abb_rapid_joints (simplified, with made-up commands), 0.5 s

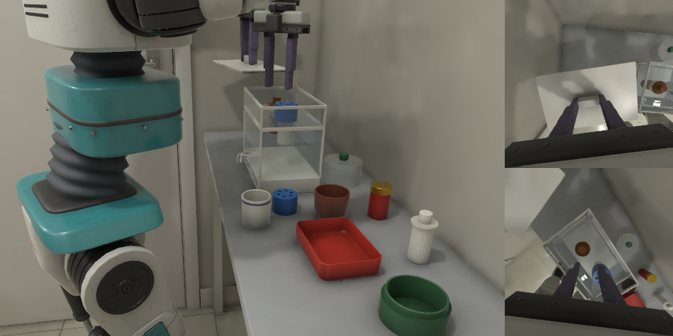R joints 100 9 -90 82 -80 93 -126, 456 8 244, -1 -1 -100, 33 -95 0, 44. L joints 112 37 -110 73 -72 90 -160, 555 263 271, 0 0 -100, -23 -97 0, 49. Torso joints 389. Base. Camera -216 -767 420, 57 74 -37, 80 -60 2
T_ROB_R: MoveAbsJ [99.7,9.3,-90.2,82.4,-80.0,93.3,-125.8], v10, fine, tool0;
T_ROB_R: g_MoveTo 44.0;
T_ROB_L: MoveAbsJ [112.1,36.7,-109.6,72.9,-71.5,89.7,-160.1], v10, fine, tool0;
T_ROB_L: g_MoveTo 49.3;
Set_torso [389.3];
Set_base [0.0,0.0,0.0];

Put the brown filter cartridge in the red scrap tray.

T_ROB_R: MoveAbsJ [95.7,1.9,-93.0,71.7,-83.5,89.4,-123.8], v150, fine, tool0;
T_ROB_L: MoveAbsJ [112.1,36.7,-109.6,72.9,-71.4,89.7,-160.1], v10, fine, tool0;
T_ROB_L: g_MoveTo 39.3;
